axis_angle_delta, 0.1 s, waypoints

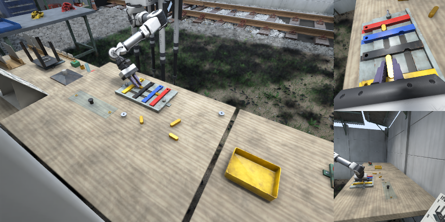R 723 372 35, 1 70 -71, 100 -1 0, 17. Base. Camera 1340 952 615, -61 -37 -70, -52 85 0

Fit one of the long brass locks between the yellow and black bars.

position: 0.0 0.0 -0.1; rotation: -0.10 0.04 -0.99 0.5; gripper: 2.7
base: 0.0 0.0 0.0
